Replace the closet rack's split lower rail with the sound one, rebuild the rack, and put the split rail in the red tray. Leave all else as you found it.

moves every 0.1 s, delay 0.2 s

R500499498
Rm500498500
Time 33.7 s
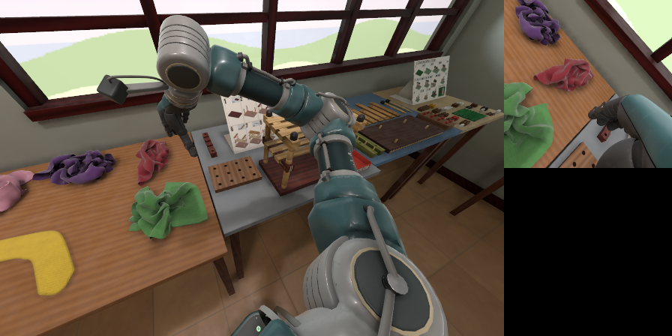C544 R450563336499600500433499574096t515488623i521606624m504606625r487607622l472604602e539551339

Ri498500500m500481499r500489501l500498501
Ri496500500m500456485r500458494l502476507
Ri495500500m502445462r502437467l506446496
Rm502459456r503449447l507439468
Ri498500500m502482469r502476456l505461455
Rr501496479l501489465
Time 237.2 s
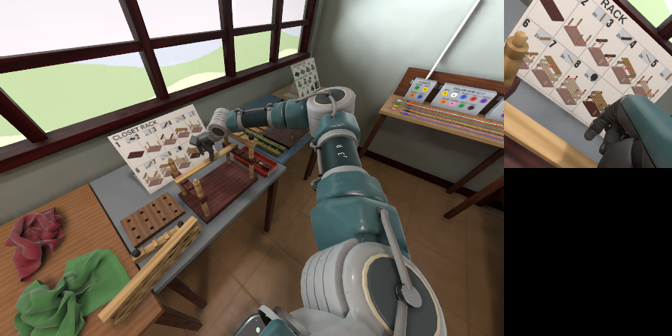C544 R446617387496600504424495565026t515518624i515575626m506543574r490540566l479539559e540547338

R479470455500499500500
R479475451500496500500e492487499
R480484448500493500500e493488499
R481492446500491501500e491493500
R482502445501491501500e488497501
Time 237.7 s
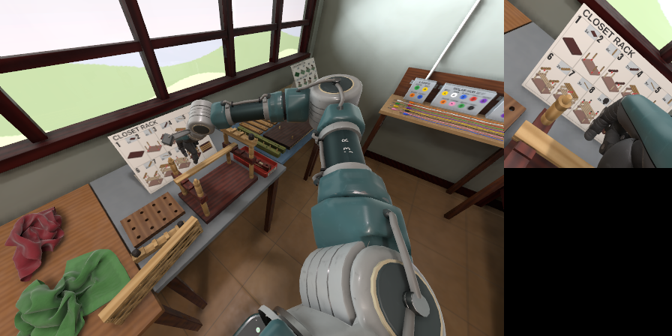C544 R437603368496600504423495563026t515518624i515575626m506543574r490540566l479539559e539541337

R484509445500493501500
R486515445500496500500
R487518446
R488521446
R490524448e471509503
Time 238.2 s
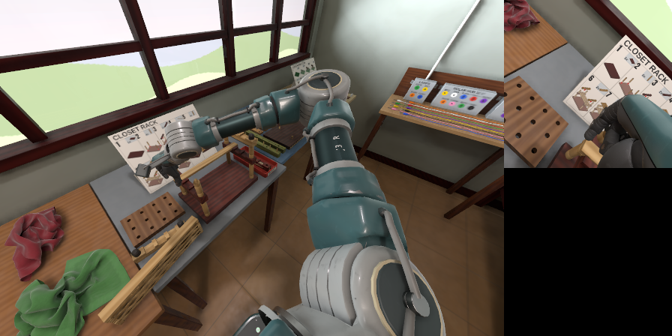C544 R428606339495600504415493553026t515518624i515575626m506543574r490540566l479539559e532539338

R492526449e469510502
R493528450e466514501
R493530450e464519500
R494531451e461522497
R495530454
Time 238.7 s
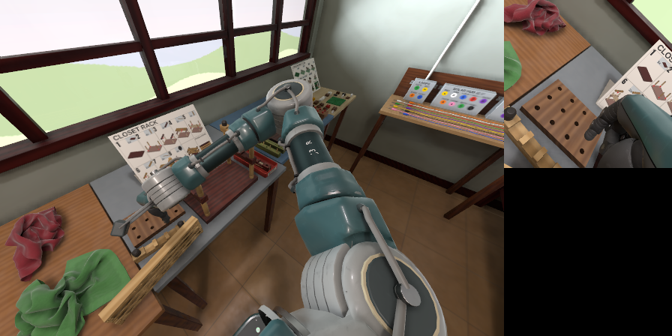C544 R423617316494600504415493553026t515518624i515575626m506544574r490540566l479539559e517544339

R496528459
R497524469
R498520481
R499513491
R500506496
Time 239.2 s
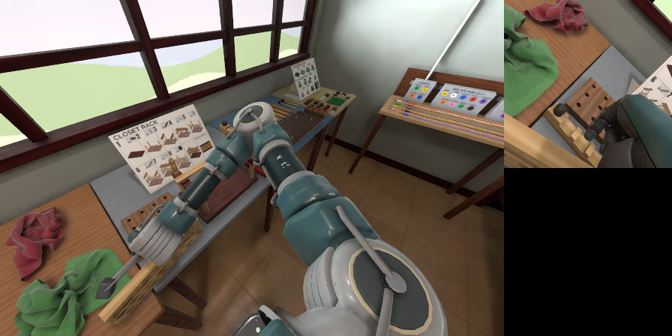C544 R421633295494600504415493553026t515518624i515575626m506543574r490540566l479539559e499556337

hold
hold
hold
R499505499
R499510499
R499516499500499499500e497506499
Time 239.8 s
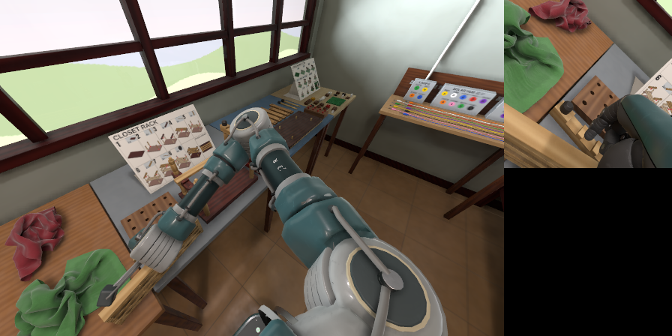C544 R421635293494600504415493553026t515518624i515575626m506543574r490540566l479539559e497559336

R498518500
R498516500500499500500
R500512499
R500506499
hold
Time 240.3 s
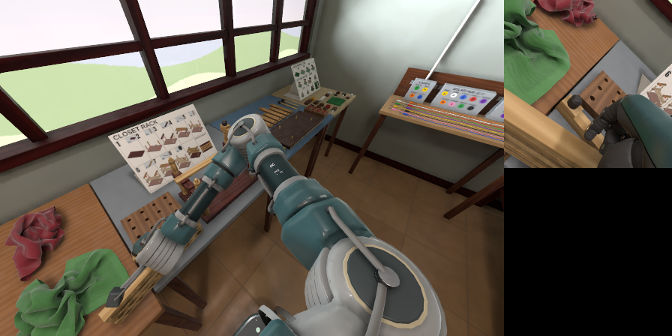C544 R420643294495600504415494552026t515518624i515575626m506543574r490540566l479539559e496563335

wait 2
Rt501505500i500495500
hold
Rt500505500i500494500
Rt500504500i500494500
Rt500504500i500494500
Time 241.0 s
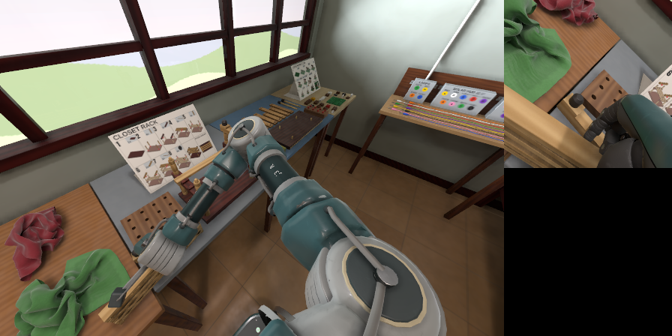C544 R420644294495600504415493552021t515522624i515572626m506543574r490540566l479539559e495564335

Rt500504500i500494500
Rt500502499i500497499
Rt500507498i501492497m500500499r500500499l500501499
Rt501513497i502487496m500500497r500500497l501500497
Rt501515496i502486496
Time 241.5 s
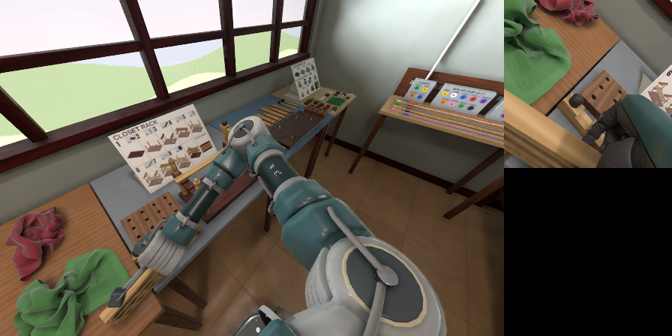C544 R420644294495600504415493552016t515525625i515567626m506544574r490540566l479539559e495564335

Rm500500497r500500497l501501497
R501499498m500500497r500500497l501500497
Rm500500497l500500498
Rm500500497r500500497l500500498
hold
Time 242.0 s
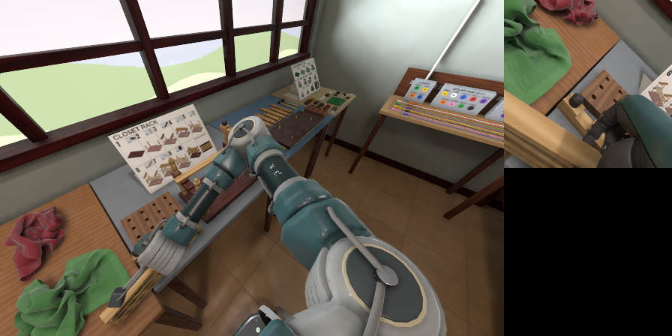C544 R420644294495600504415493552014t515526624i515566625m506544570r490540562l479540555e496564335

Rm500500497r500501497l500501498
hold
Rm500500497l500501498
R500495499m500501498r499501499
R500489499
R497480500
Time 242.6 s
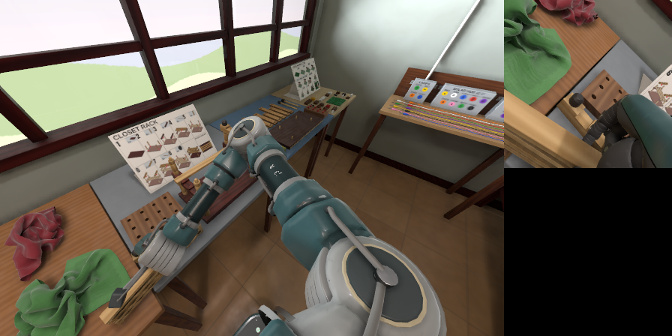C544 R420644293495600504415493552014t515526624i515566625m507544565r490541557l479540552e496564335

R492472503m500501499r500501499l500501500e500478501
R486465509
R480459515
R479457524e508467501
R482456532
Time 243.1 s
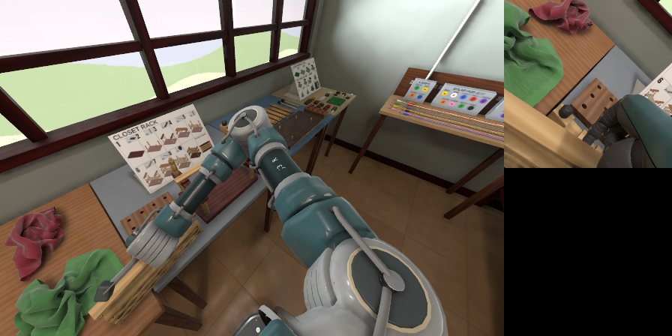C544 R417633295495600504415493552015t515526624i515566625m507545563r490542556l478542551e496556336

R490459539
R498463544
R505469548
R511474550501501501500e536488504
R516479551502503503500e540493504
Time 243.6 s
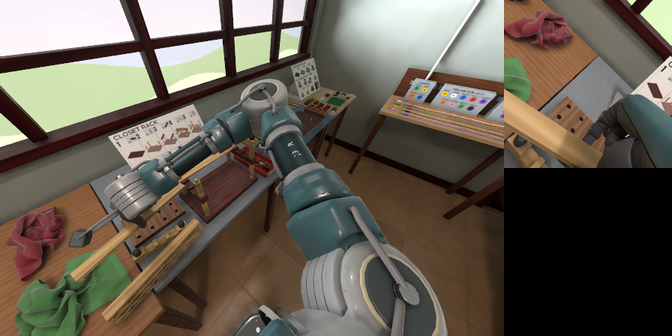C544 R411613312495600504415494552015t515526624i515566625m507546563r490542556l478542551e505543337

R520483550504505506500e540499503
R524487550505508507500e540504502
R526490549506509508500e540508501
R528494549506509508500e540510499
R530500547506507506500
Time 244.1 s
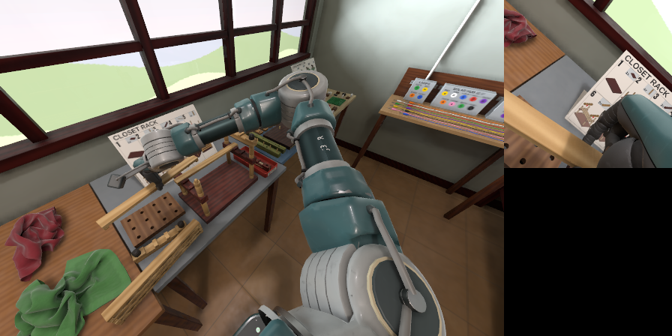C544 R419603339489599508419486557015t515526624i515566625m507546563r490542556l478542551e524540339

R533510543504505504500
R535521536
R534528528
R530529519e524513495
R526523516e519508495
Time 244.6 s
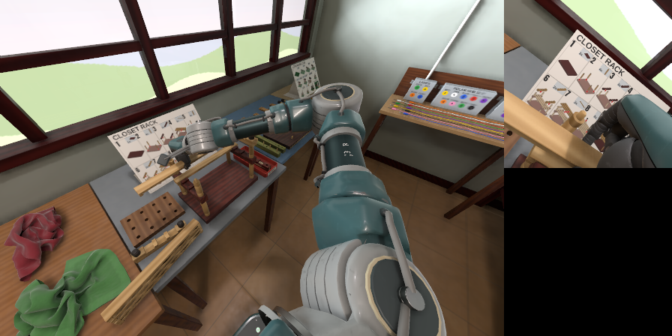C544 R434605362481597517427475563015t515526624i515566625m507546563r490542556l478542551e543546337

R525514519
R526506525
R527503528
R522504525
R515508516
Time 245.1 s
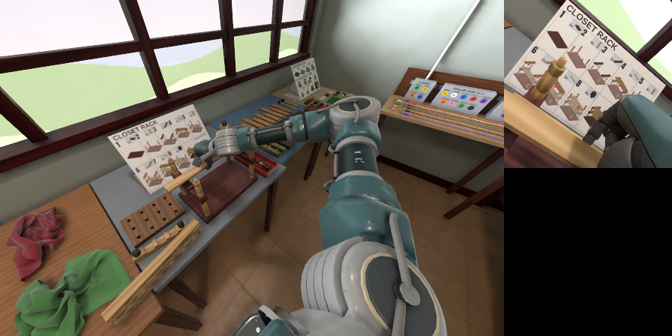C544 R448616374481597517427475563015t515526624i515566625m507546563r490542556l478542551e554551334

R508509507
R503505502
hold
hold
hold
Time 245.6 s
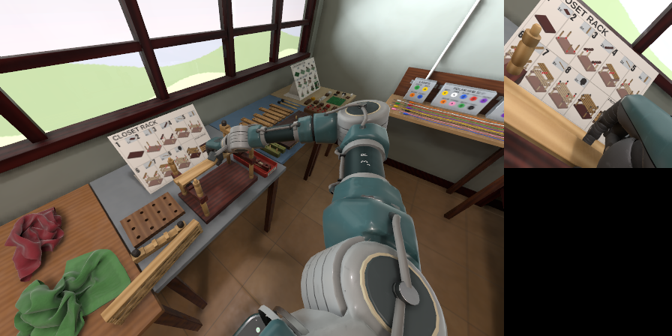C544 R455619382481597517427475563015t515526624i515566625m507546563r490542556l478542551e557552333

R498499498501500499500
R496498498502501498500
R494498498503502497500
R495499498503502497500
R497502499
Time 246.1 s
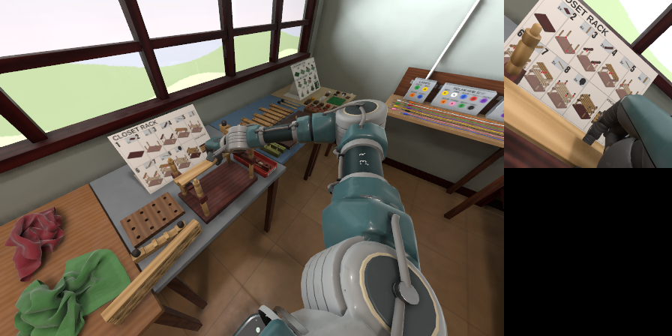C544 R455619382482597518427475563015t515526624i515566625m507546563r490542556l478542551e556552333

R499503499
R500505499
R500505498
R501504499
R501502499
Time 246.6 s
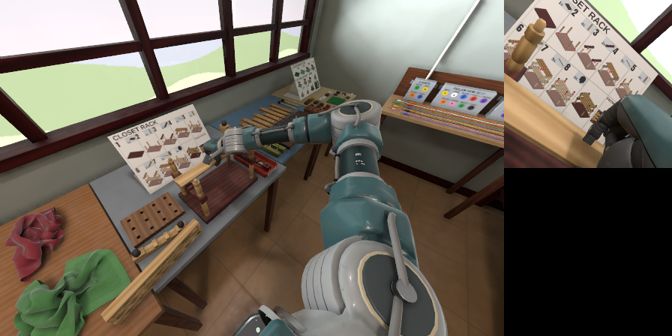C544 R453621382485597521427475564015t515526624i515566625m507546563r490542556l478542551e554553334

R502501500
R502501500
R502502500499500501500
R502503499498500502500
R502504498497500502500
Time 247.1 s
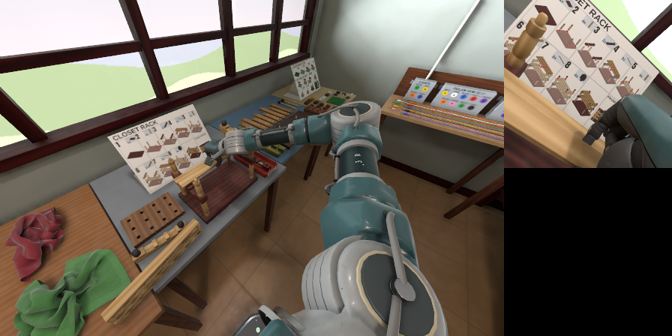C544 R454622383485597521427475564015t515526624i515566625m507546563r490542556l478542551e554554334

R502502497
R502501496499500501500e502497499
R502501495499500500500
R501501496497500497500
R499502498494500493500
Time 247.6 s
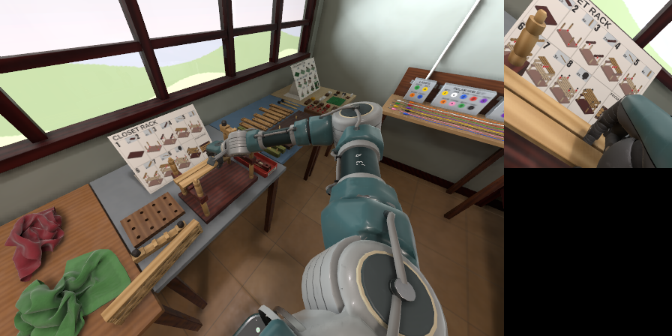C544 R455624382483597517428475565015t515526624i515566625m507546563r490542556l478542551e555554334

R497502501493500491500e483494506
R497503501492500490500
R498502500493500492500
R499501499
hold
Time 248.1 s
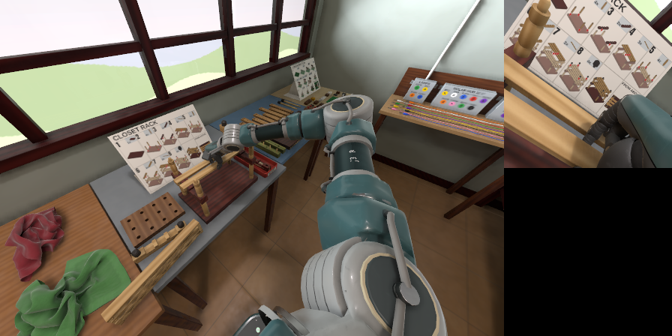C544 R455625382495600506426492567015t515526624i515566625m507546563r490542556l478542551e550551336

hold
Rt503514497r500501499
Rt502511498i501490498
Rt500504499i500497499r499500500
Rt500499500i500501500r500499500
Rt500499500i500501500
Rt500498500i500502500
Ri500503500
R500500498
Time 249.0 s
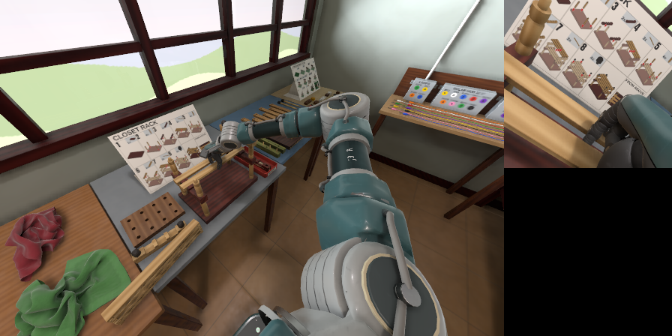C544 R455625382497600505426494567017t515524624i515566625m507545563r490542556l478542551e548550336

hold
Rt500501500i500503501
R500500498
R501500498i500503501
R501500498i500503500
R501499498
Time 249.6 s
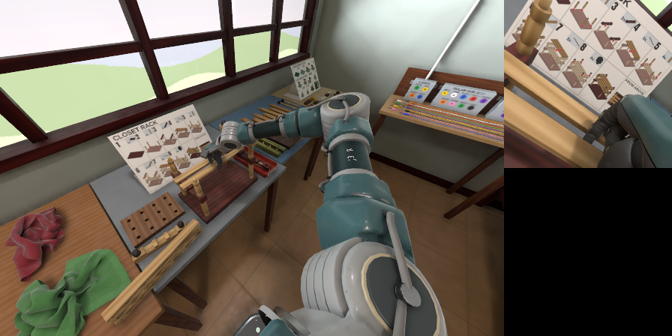C544 R455625382497600505426494567018t515524624i515568625m507545563r490542556l478542551e548550336

R500495498
R500490498
R499482496
R498475491m500500501r500500501l500500501
R496468480t500499500m500499505r500498503l501498503
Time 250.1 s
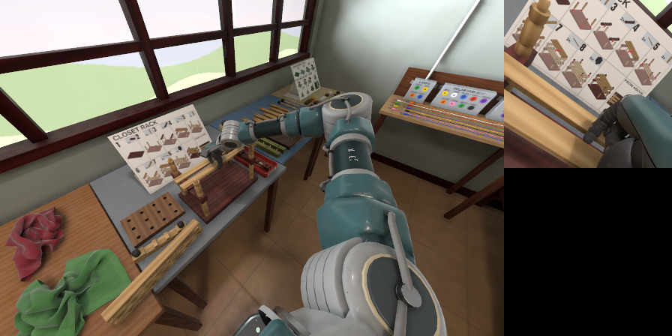C544 R455624382497600505426495567019t515524624i515570625m507545563r490542556l478542551e549549336

R494464469m500498507r500498506l500499503
R492461460m500498507r500499504l501498505
R490460456500499500500m500500506r500500503
R489464453m500500505r500500502l500500503e501485497
R487469450m500500502r500500502l500500502
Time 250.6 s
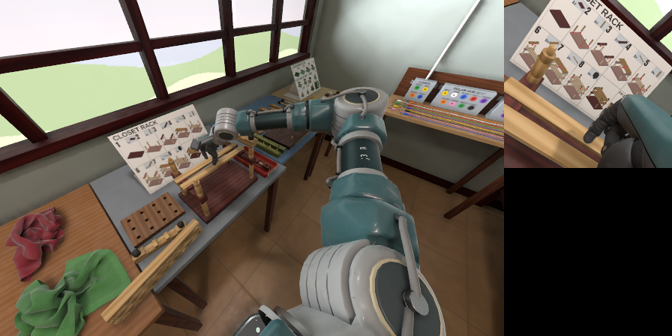C544 R453608371496600505426494567019t515523624i515571625m507543569r490540561l478540555e553546334

R483479447500500499500m500500502r500500502l500500502
R480489445r500500502
R478503446r500500502
R477515448r500500502e464492507
R476525451500499500500
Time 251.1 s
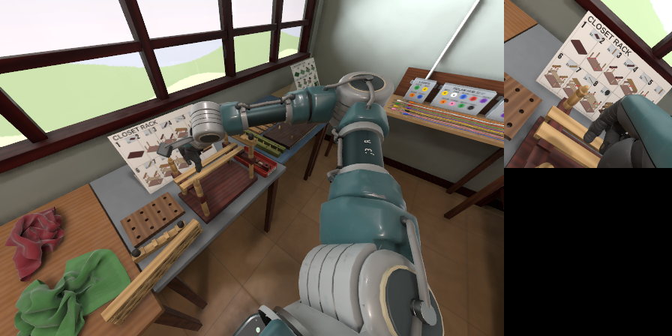C544 R446595346497600505426494567019t515523624i515571625m507543574r490540564l478539559e548538335

R477530454500498500500
R478534455499497500500
R478535457499495501500
R478536457500494501500e453517502
R479537458500494501500e454519500
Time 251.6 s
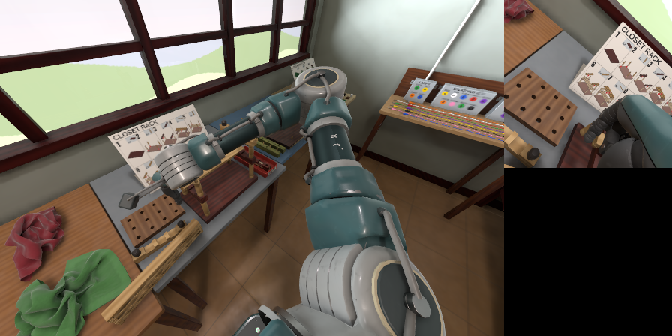C544 R434607322497600505424494565019t515523624i515571625m507543574r490540566l478539559e528538338

R480539459500494500500e455523498
R482541461500494500500e457530495
R484538465500495501500e462530493
R487534470500496501500e468527492
R492528480
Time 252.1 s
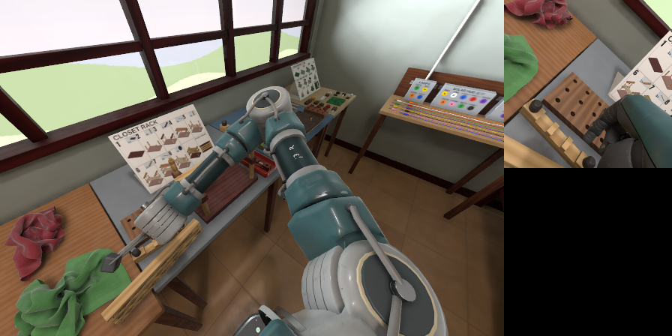C544 R424627302496600504418494557019t515523624i515571625m507543574r490540566l478539559e504549338

R496521489
R499512496
hold
hold
hold
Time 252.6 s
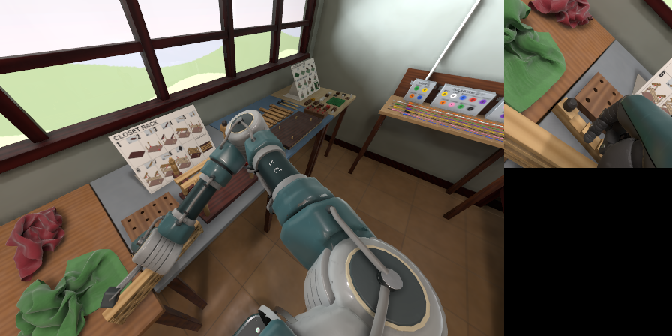C544 R420640293495600504416493554019t515523624i515571625m507543574r490540566l478539559e494560335

R499504499t500495500i500504500
R499510500
R499516500
R499518499e498511499
R499516499e498509499
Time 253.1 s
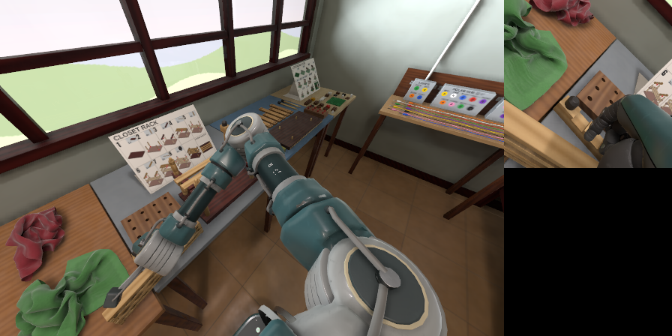C544 R420642294495600504416493554024t515520624i515574625m507544574r490540566l478539559e494562335

R500512499e498505499
Re501504500
hold
R500500499
hold
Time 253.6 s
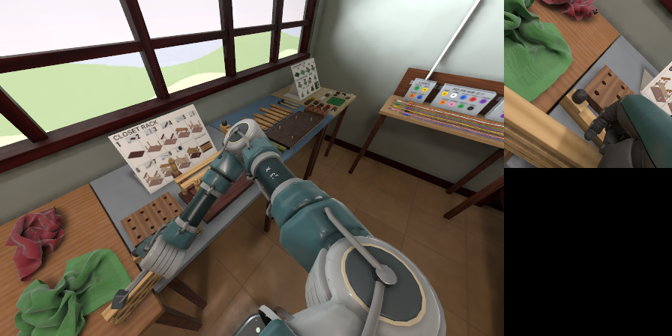C544 R419649294495600504416493554026t515518624i515575625m507544574r490540566l478539559e493565334

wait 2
Rt500503500i500497500
Rt500505500i500495500
Ri500495500
Rt500504500i500495500
Rt500503500i500495500
Rt500503500i500495500
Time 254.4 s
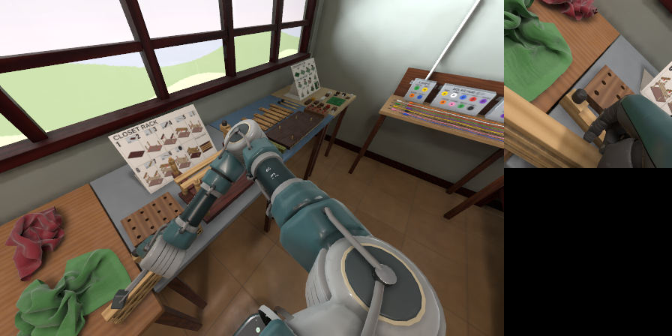C544 R419649294495600504416493554019t515523624i515571625m507544574r490540566l478539559e493566334

Rt500503500i500495500
Rt500501500i500497499
Rt501506499i501493498m500500498r500500499l501500499
Rt501512497i502488496m500500497r500500497l501500497
Rt501515496i502487496m500500497
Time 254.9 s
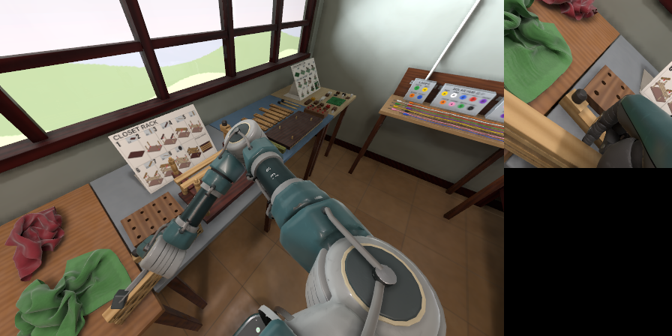C544 R419649294495600504416493554016t515524624i515566626m507544574r490540566l478539559e493566334

Ri502487496m500500497r500500497
R501499498m500500497r500500497l500500498
Rm500500497l500500498
Rm500500497r500500497l500501498
hold
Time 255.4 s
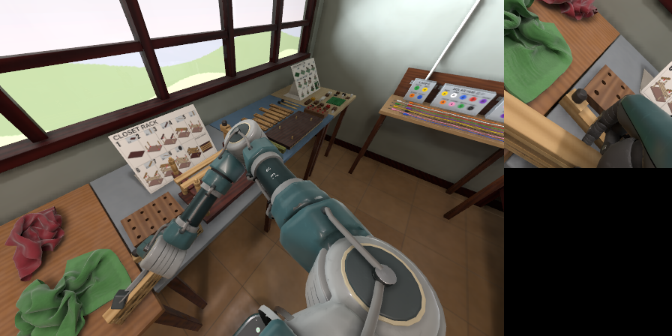C544 R420649294495600504416493554014t515526624i516565625m507544570r490540562l479540555e493566334

Rm500500497r500501497l500501498
hold
R500498498m500500497r500501498l500501498
R500493498
R499485499m500501498r499501499
R493473502e501480502
R487464505e499471502
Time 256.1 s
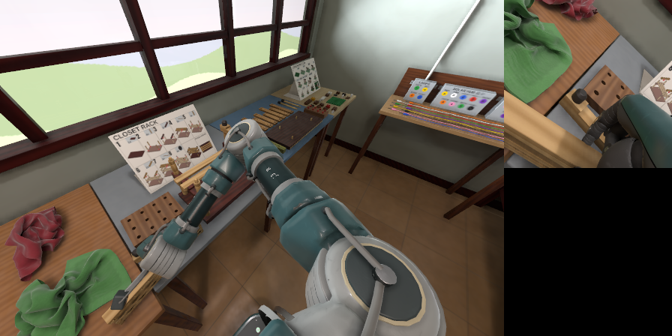C544 R420648294495600504416493554014t515526624i516565625m507544564r490541557l478541552e493565334

R479456508500500501500t502514497r500501499l500500499
R476453512501501501500
R478451520502501502500e504468499
R484453528502502502500e512469501
R493458538501502503500e524474504
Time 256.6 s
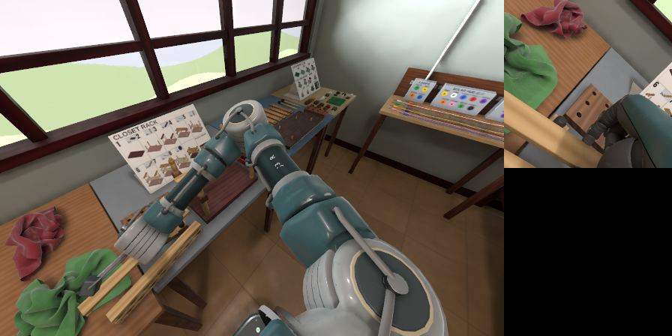C544 R412629297494600504416492554015t515526624i516565625m507545563r490542556l478542551e493553335

R502465544501502503500
R509471549502502503500
R514475550502503503500
R515478550502503503500e540493505
R516479550503503503500e538494503
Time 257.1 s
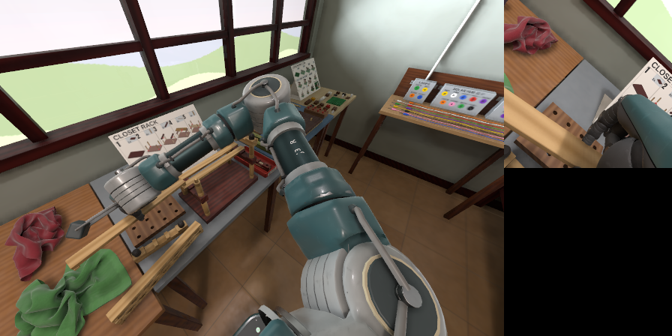C544 R410610317490599507419487557015t515526624i516565625m507545563r490542556l478542551e506541337

R518480551503503502500e536495501
R521483550502503502500e536497500
R526488549502503503500
R531495546503503503500
R537505539503502502500
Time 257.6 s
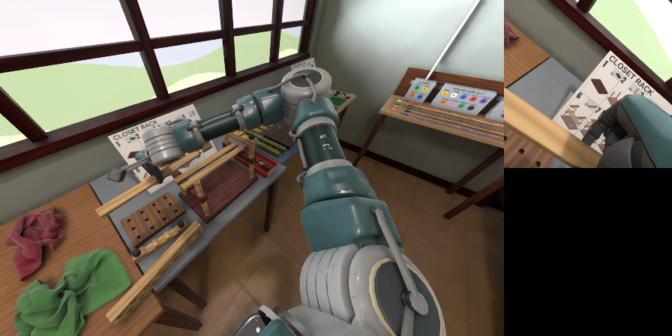C544 R417600341486598511422482560015t515526624i516565625m507545563r490542556l478542551e525538338

R541515531502502502500e542514495
R543526519502502502500
R542531509502502502500
R538531502501502501500
R532526500501501501500
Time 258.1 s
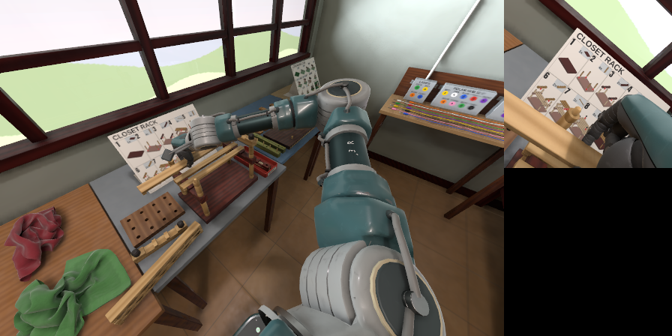C544 R437603362482597516426476562015t515526624i516565625m507545563r490542556l478542551e546544336

R529517506
R529508515
R530503522e525502488
R529503523e521500489
R521506518
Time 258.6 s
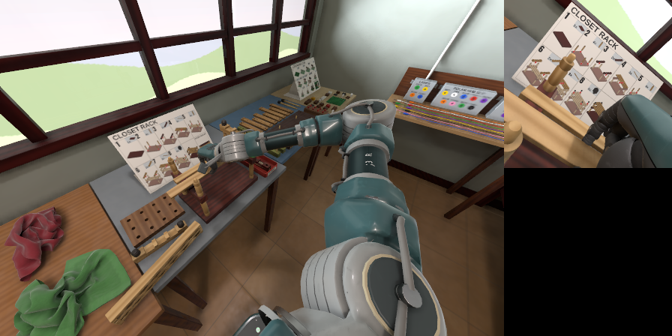C544 R452615365481597517427474563015t515526624i516565625m507545563r490542556l478542551e561552332

R513509511
R505508504
hold
hold
hold
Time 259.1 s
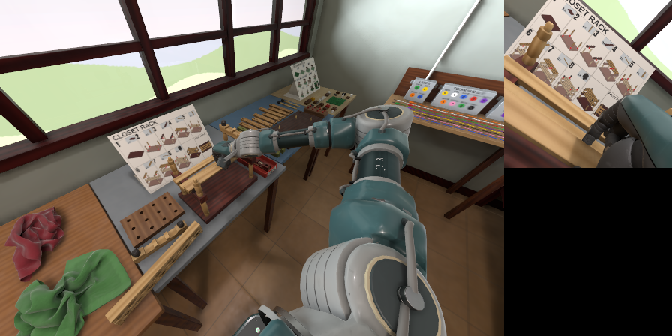C544 R463619375481597517427475563015t515526624i516565625m507545563r490542556l478542551e566553328

hold
R499499499501501499500
R496500499502501497500
R495501499502501496500
R496503499502500497500
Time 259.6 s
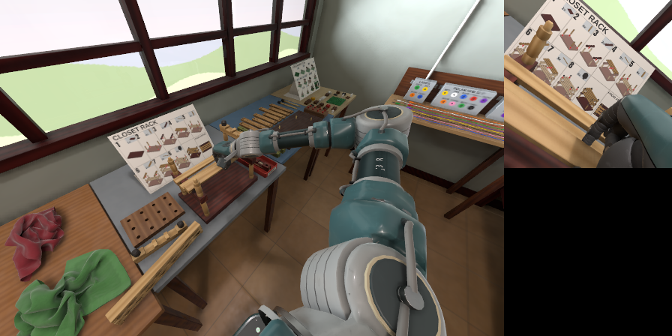C544 R463619375481597517427475563015t515526624i516565625m507545563r490542556l478542551e566553329

R499505499
R500505499
R501503500
R502501500
R502501500
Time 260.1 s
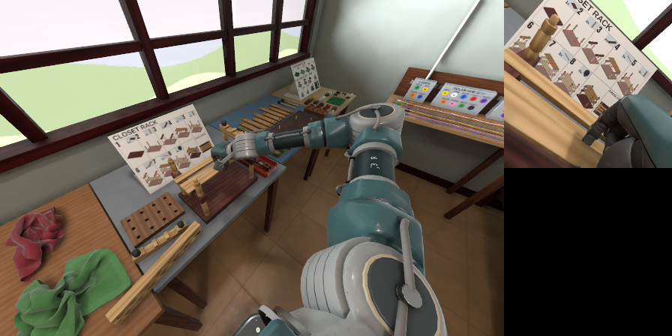C544 R462621375485597520426476563015t515526624i516565625m507545563r490542556l478542551e563553330

R502501500499500500500
R502503499498500501500
R502504499498500502500
R503504497498501502500
R502502496
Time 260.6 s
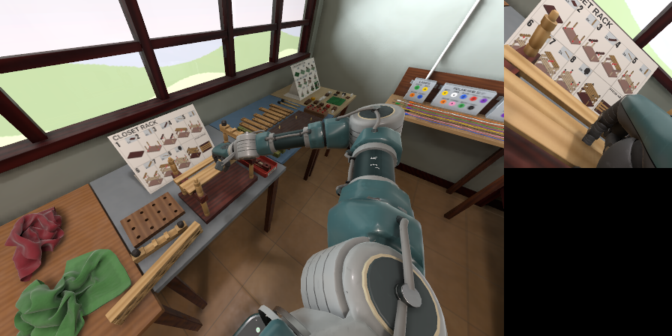C544 R463622376485597518426476563015t516526624i516565625m507545563r490542556l478542551e564553330

R502501495499500500500
R501501496498500498500
R500501498495500495500
R498502500493500492500e489497506
R497502500492500491500
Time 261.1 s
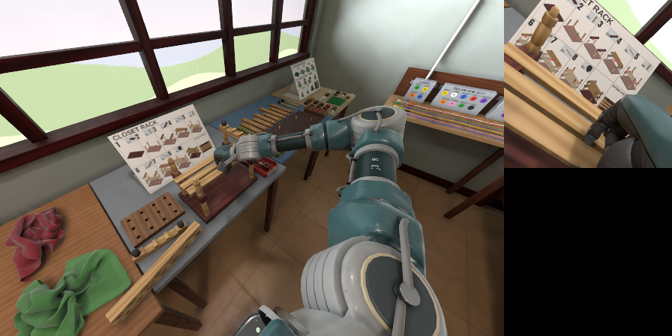C544 R464624375484597516427478565015t516526624i516565625m507545563r490542556l478542551e565554330

R497502500493500492500
R498501500496499495500
hold
R500500499500500499500
hold
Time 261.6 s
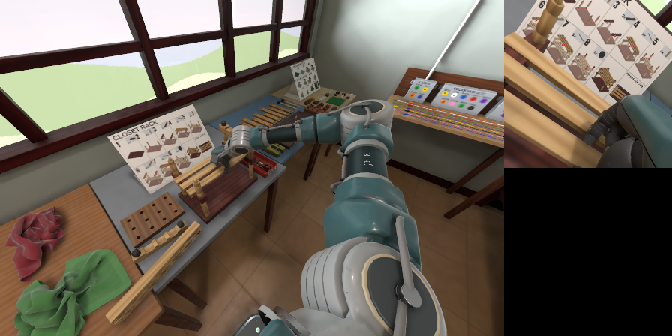C544 R463625375496600504425494566014t515526624i516565625m507545563r490542556l478542551e559552332

hold
R500500498i501488497
Rt500507499i500494499
Rt500499500i501500500
Ri500501500
Rt500498500i500502500
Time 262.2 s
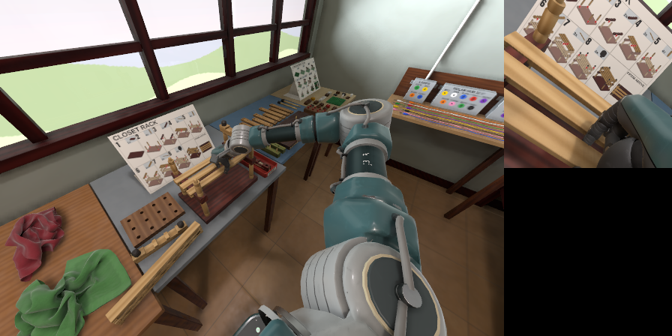C544 R463625375497600504425495566015t515526624i515566625m507545563r490542556l478542551e558552333

R500500498t500499500i500502500
Ri500502500
Ri500503500
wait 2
R500500498i500503500
R501500498
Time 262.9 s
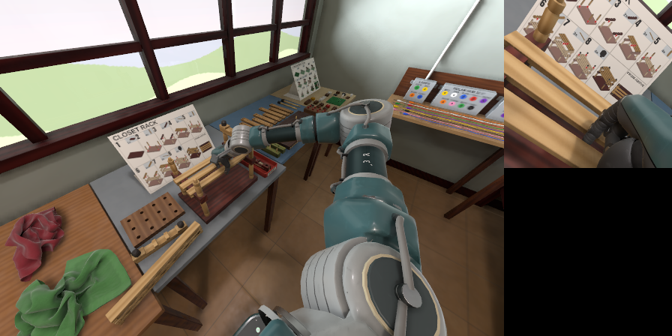C544 R463625375497600504425495566018t515523624i516567625m507545563r490542556l478542551e558552333

R501499498
R500496498
R500492498
R499484498i500501501
R498476498m500499503r500499502l500499502
